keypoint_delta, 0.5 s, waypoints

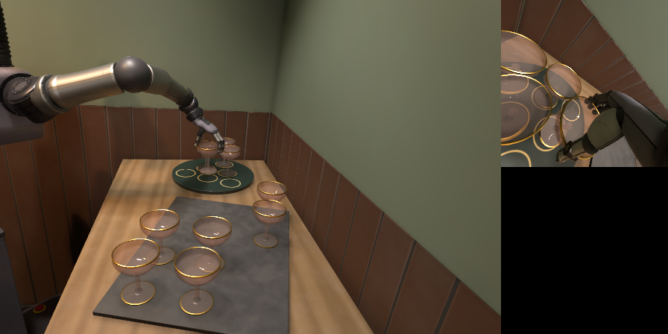R -121 388 1126, -1 100 3, 98 2 -20, 81, tips 12 -10 103, 18 89 104, 4 88 105, -10 84 103. Base. Camera 525, 3 37 93, 100 -8 0

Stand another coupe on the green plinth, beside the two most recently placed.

R502512503506499488487500491t499523502i499480504m499486500r500495501 B500500500
